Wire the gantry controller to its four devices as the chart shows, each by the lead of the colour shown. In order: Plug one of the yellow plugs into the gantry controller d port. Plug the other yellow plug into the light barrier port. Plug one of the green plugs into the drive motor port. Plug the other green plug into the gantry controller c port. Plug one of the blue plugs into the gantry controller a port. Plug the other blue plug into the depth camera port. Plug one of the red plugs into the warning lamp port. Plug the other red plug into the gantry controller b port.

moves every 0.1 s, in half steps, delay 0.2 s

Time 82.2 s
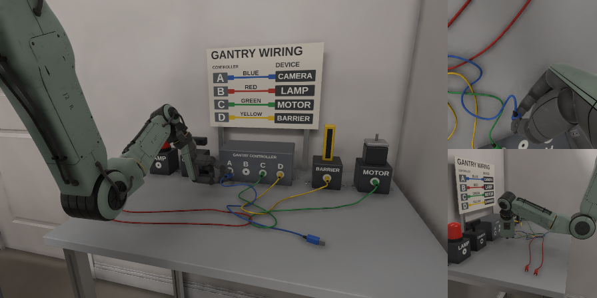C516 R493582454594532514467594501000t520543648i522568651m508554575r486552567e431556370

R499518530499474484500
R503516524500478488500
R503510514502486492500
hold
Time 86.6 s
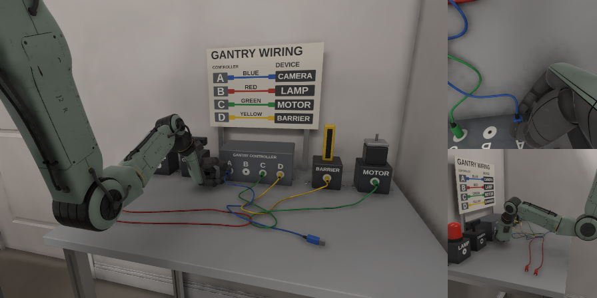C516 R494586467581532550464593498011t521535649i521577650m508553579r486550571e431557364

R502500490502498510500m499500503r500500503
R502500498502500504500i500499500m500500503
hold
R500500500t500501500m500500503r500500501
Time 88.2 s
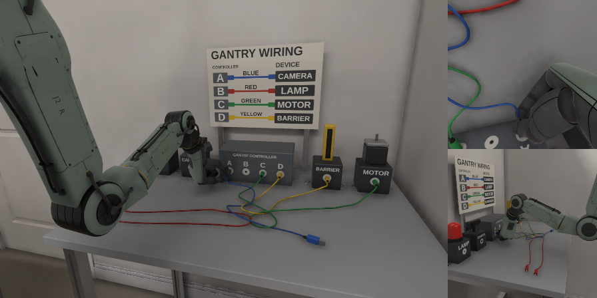C516 R494587464574541553452588500000t519541649i522566651m508553590r486549580e432558362

Rt500511497i501493497m500500497r500500497
Rt500512497i501492497m500500496r500500496
Rt501513497i502491497
Rt501514497i502491497m500500496r500500497
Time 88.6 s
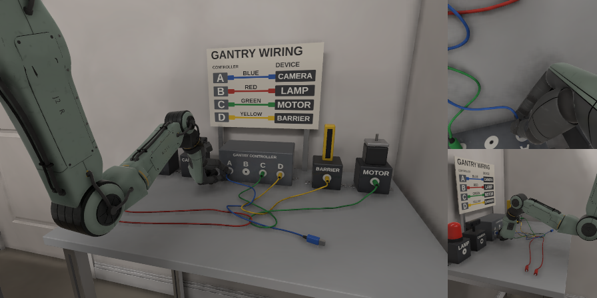C516 R494587464574541553452588500000t519541649i523561650m508553588r486549578e432558362

Rt501516496i502490497m500500496r500500497
Rt500516496i501489496m500500496r500500497
Rt500516496m500500496r500501497
R502502506m500500496r500501497
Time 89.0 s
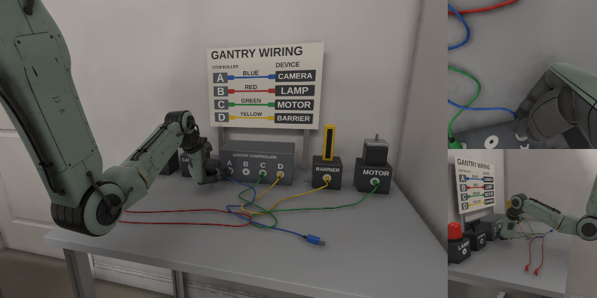C516 R494586464574541553452588501000t520542650i523562650m508553583r487549574e432558362

R502502512r500501497
R501502516m500500497r500501497
R499502518m500501497r500501497
R499502520
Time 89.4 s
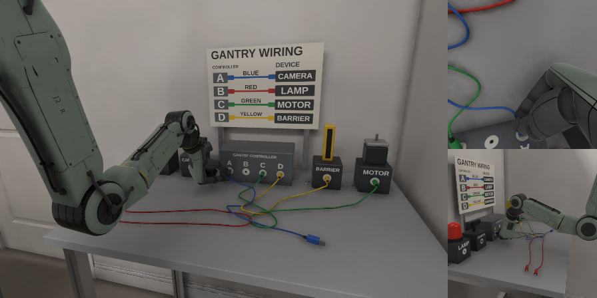C516 R494587465575541553452588501000t520544650i522564651m508553578r486550570e432558362

R503500522
R505498522
R503498520
R503498520
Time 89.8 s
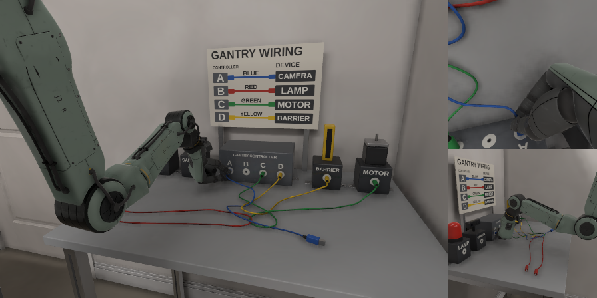C516 R494587466575541552452588500000t521544650i522564651m508554576r486551568e432557364

hold
hold
R504500512t499511496i502488496m500500501r500501501
R502500504t498503498i501498499m500499506r500499505
R502500502t498493499i499510500m500501509r500497508
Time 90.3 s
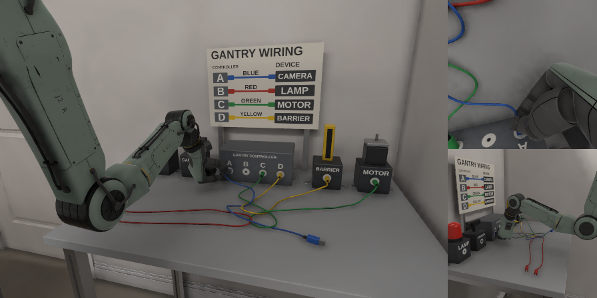C516 R493587467575541552452588500000t522545650i522564651m508554576r486551568e433557365

R500500500t497490499i498514499m500499511r500499507
Rt497489500i498514499m500499508r500499507
Rt499493500i499507499m500500503
Rt500498500i500502500m500500502
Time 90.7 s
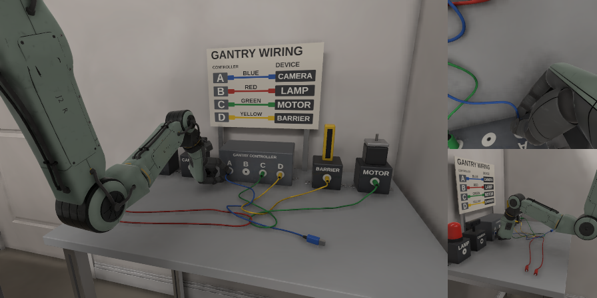C516 R494587467574541553452588501005t520539648i521572651m508554585r487549575e432557364

R500500498500500502500i500499500r500500501
R500498494503500514500
R498496492507500524500
R498490490509500532500
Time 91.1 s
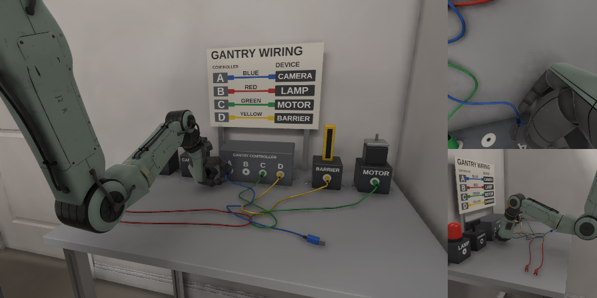C516 R493587466574541553451587500014t519533648i521579650m508553590r487548579e432557364

R497488486509500536500
R493482482511500536500
R489476476511500534500
R487472467509500532500
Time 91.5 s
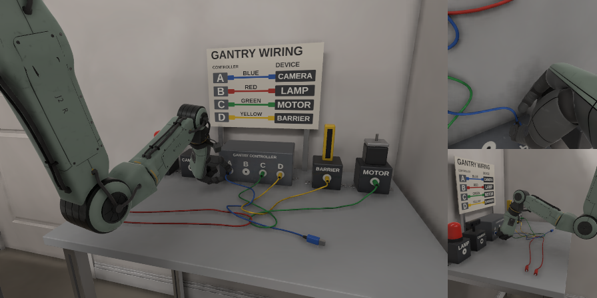C516 R492585464563554556433574506013t519534648i521578650m508553590r487548580e435557364

R485470465507500528500
R491480478503500516500
hold
hold
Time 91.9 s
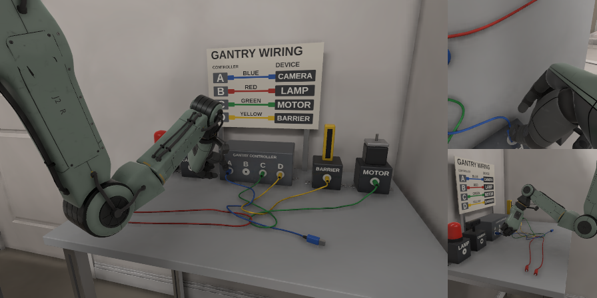C516 R489580458549563560417555510013t519534648i521578650m508553590r487548580e437557361

R500502502500500500500
hold
R502498496500502502500
R511496484500512504500
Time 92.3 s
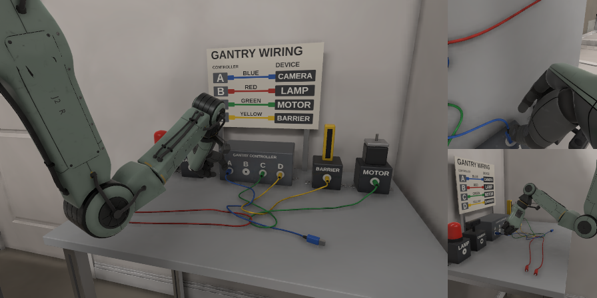C516 R488579457548564561416553511013t519534648i521578650m508553590r487548580e437557361

R521494473500522506500
R529494461500530510500
R534492455502534510500
R534492453502536510500
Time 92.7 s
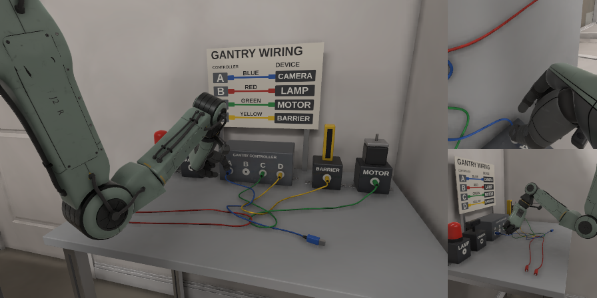C516 R491578454551565556415550518013t519534648i521578650m508553590r487548580e437558360

R534492455504538510500
R536494455504538510500
R536494453504536508500
R536496453506536508500
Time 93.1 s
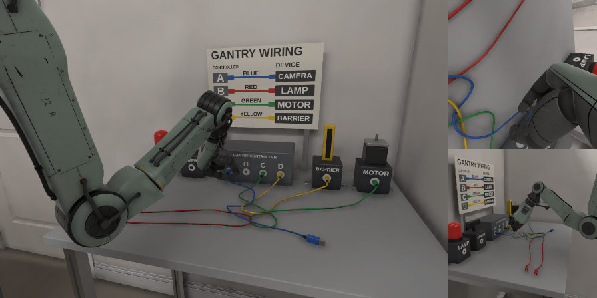C516 R498577443558569543420543541013t519534648i521578650m508553590r487548580e435558355

R536496455506536508500
R536496455506536508500
R536496455506536506500
R536498453508536506500
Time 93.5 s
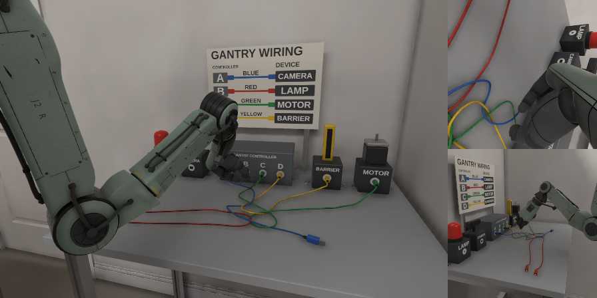C516 R507576432563572528431535564013t519534648i521578650m508553590r487548580e433559352

R536500453508536506500
R538500453508536504500
R538500453510536502500
R536500453510538502500
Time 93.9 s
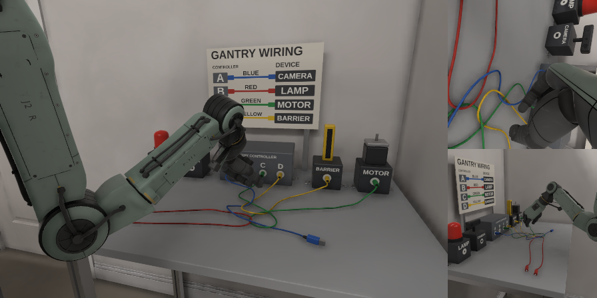C516 R515576421565575515450527582013t519534648i521578650m508553590r487548580e431559349

R536502453510538502500
R538504453510536502500
R538508453510536500500
R536510455510536500500
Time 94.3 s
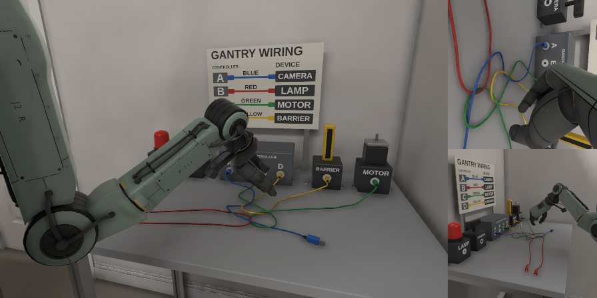C516 R523576410565576503474519595013t519534648i521578650m508553590r487548580e427559347

R536510455510536498500
R536512455510536498500
R534518455508536496500
R532522459508534496500
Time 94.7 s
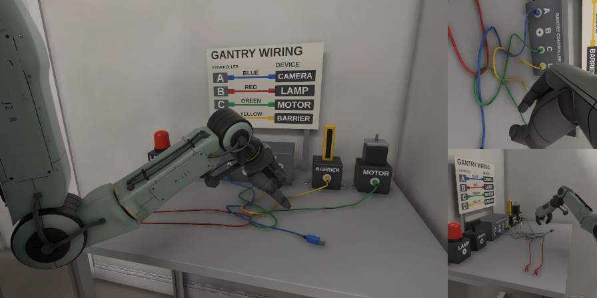C516 R531578399563577491501510599013t519534648i521578650m508553590r487548580e424559345

R529524465508532496500
R523524471506528496500
R517524479506522496500
R510514488504512496500
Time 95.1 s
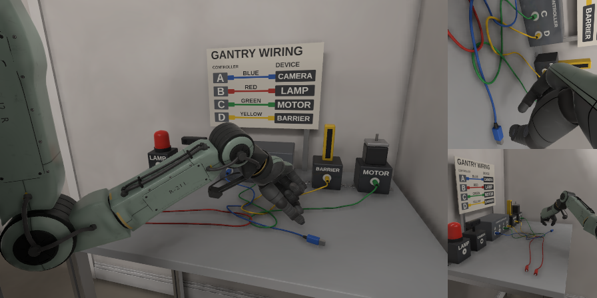C516 R538582390560577480527503596013t519534648i521578650m508553590r487548580e421559344

hold
hold
R498500502
hold
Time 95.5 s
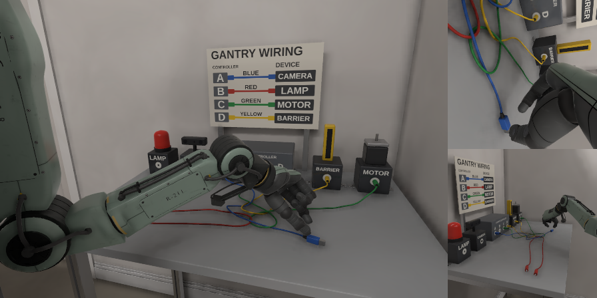C516 R541586386559577477537499593013t519534648i521578650m508553590r487548580e420559344

hold
R508518494
R516534491498500500500
R514534493
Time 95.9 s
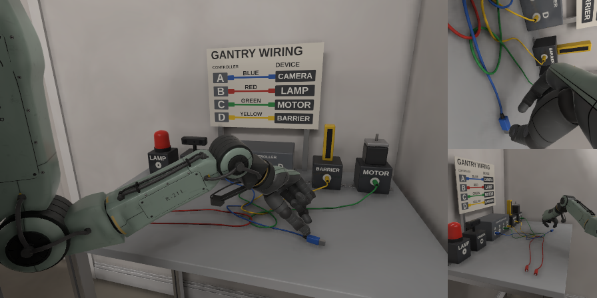C516 R540586386560577477537499593013t519534648i521578650m508553590r487548580e420559344

R506526496
R500518498
R498512500
hold
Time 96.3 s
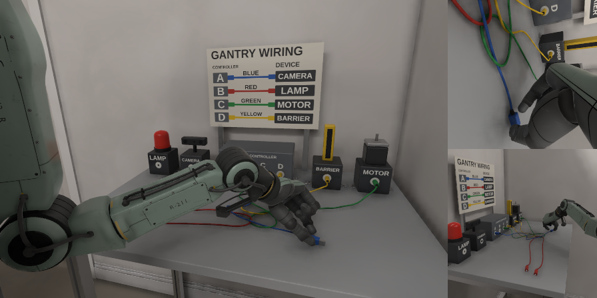C516 R543592385560577476537500593013t519534648i521578650m508553590r487548580e420559344

R500504500
Rt500501500
Rt500504500i500496500
hold
Rt500504500
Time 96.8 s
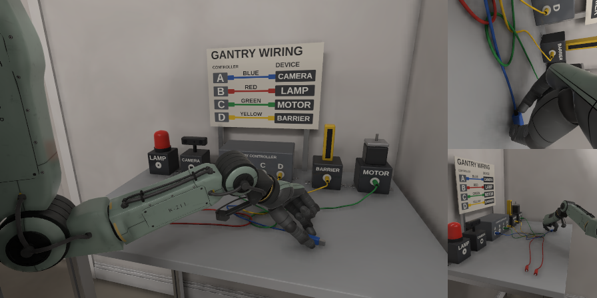C516 R543593385560576476537500593013t519534648i520578650m508553590r487548580e420559344

Rt500504500i501495500
Ri501494500
Rt500503500i501494500
Rt500503500i501492499
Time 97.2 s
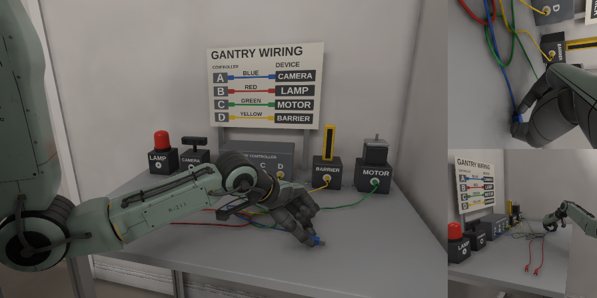C516 R543593385560576476537500593007t520539648i521576650m508553590r487548580e420559344

Rt500503500i501492499
Rt500504500i501492499
Rt500504499i501492498m500500499
Rt501516495i503481493m500500496r500500497
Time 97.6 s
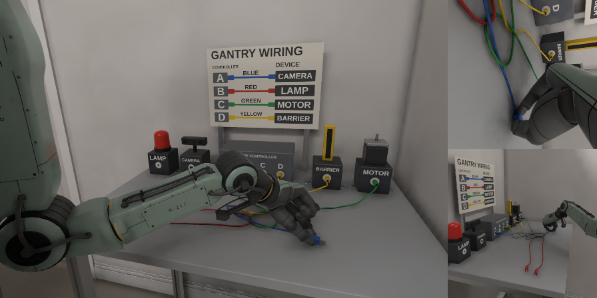C516 R543593385560576476537500593002t520542649i521572651m508553590r487548580e420559344

Rt503527489i506470487r500500496
Rt504529487i506469485m500500496
Rt505531487i506468485m500500496r500500497
R498500498t505530487m500500496r500500497
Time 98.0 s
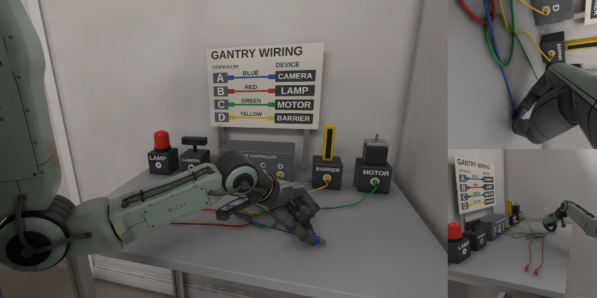C516 R543593385560576476537500593000t519543648i521569651m508553587r487548577e420559344

R498492498m500500496r500500497
R500484498t506530487m500500496r500501497
R502474500t506524491i504475490m500500496r500501497
R500468500t505516495i502482494m500500497r500501497
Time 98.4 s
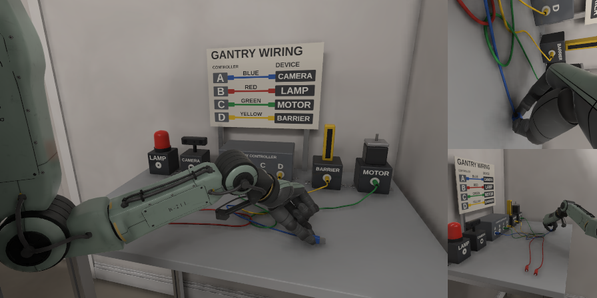C516 R543593385560576476537500593000t518544648i522569650m508553582r487549573e420559344

R500468500t505514496i503485495m500500497r500501497
R500480500m500501497r500501497
Rr500501498
hold
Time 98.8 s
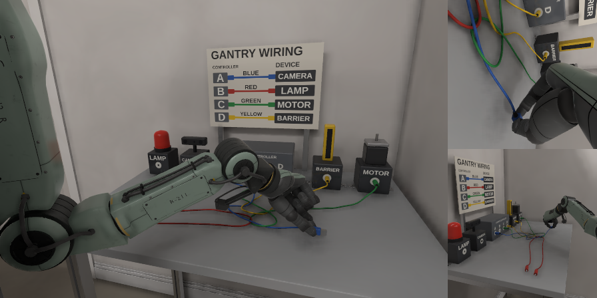C516 R543586385560576476537500593000t519543648i522569651m508553577r487550569e421559344

hold
R485490513496492504500
R471480525492482510500
R461476535485476513500t505517494i502484494r500501500
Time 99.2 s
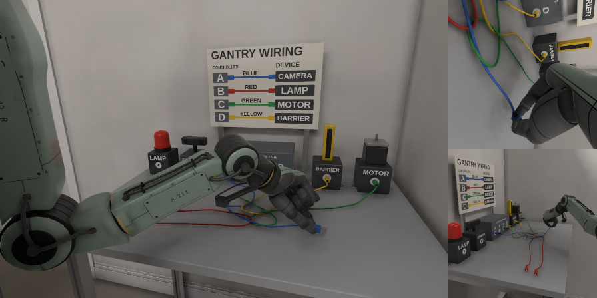C516 R543585385560577476536501593000t519543649i522569651m508554575r487551567e422559344

R454478540483474515500t505520493i502481493
R450480544481472513500t505523491i503478491
R448486544481470513500t505526490i504475490
R446488544480470511500t506529488i505472488
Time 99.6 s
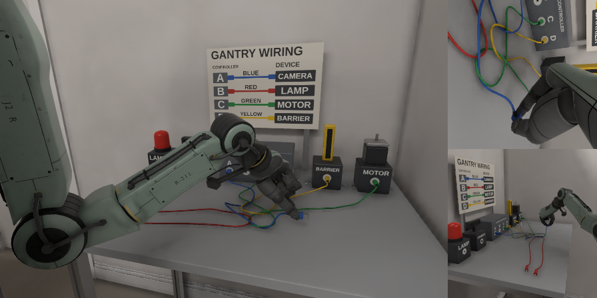C516 R534580393557579478518514597000t519543649i521569651m508554575r486552567e425559345

R444488544480470511500t506531486i504469485
R444492544480472509500t507530487i500469485
R446494544478472507500t509530487i504469485
R444494546478472505500t509528489i504473488
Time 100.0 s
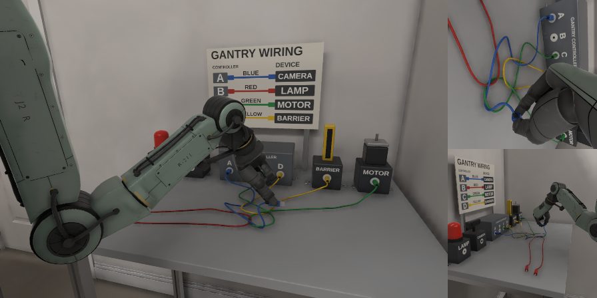C516 R522578403556580478495530595000t518544648i523568651m508554575r486552567e429559348

R444494546478470505500t509529488i505472487
R444496544478470503500t509531486i505470486
R444498544478472501500
R444500546478472499500
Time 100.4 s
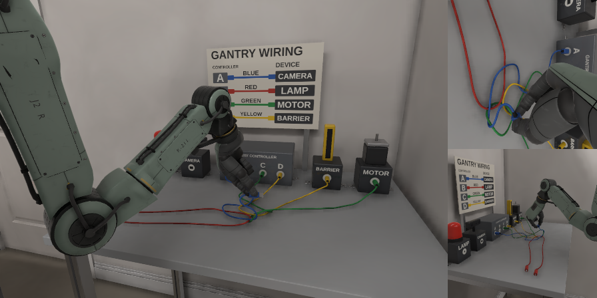C516 R510576412559578477474545585000t519543648i522568651m508554575r486552567e432559352

R444500546478472497500
R444502544480472495500t508528489i505473488
R444502544480470493500t508531487i505470486
R444504546480470491500
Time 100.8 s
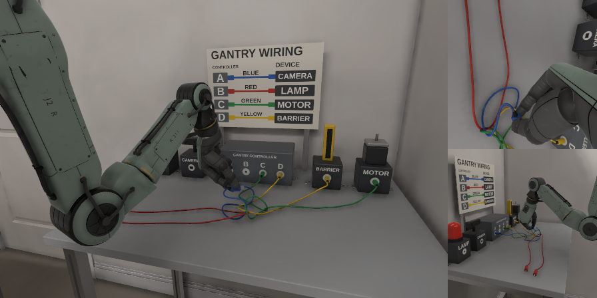C516 R498576422566572477458559569000t520543648i522568651m508554575r486552567e433558357

R446504546480472491500
R446504544482472489500i505470486
R446504544484472487500
R446506544484472487500
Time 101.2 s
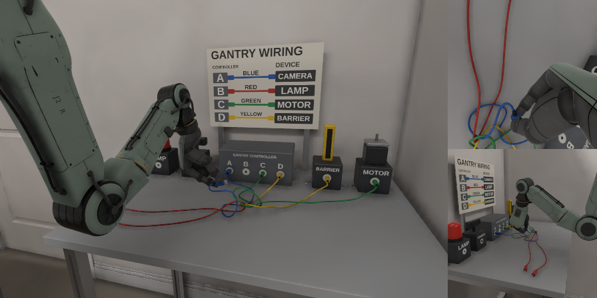C516 R486577433575564483450572548000t521543648i523568651m508554575r486552567e432558362

R448508546484470487500
R450508546487470485500
R450510546489472484500
R452510546489472482500
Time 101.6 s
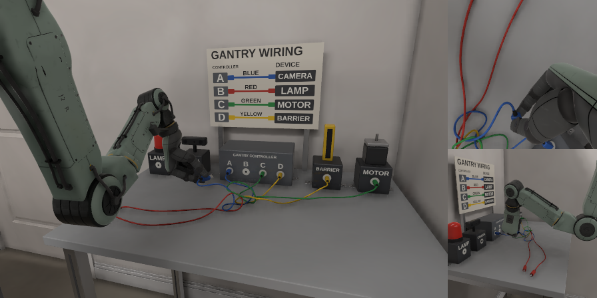C516 R475578443584553493450582527000t521543648i522568651m508554575r486552567e429557367

R454510546491470482500
R456512548493470480500
R458516550495470480500
R462518551495470480500
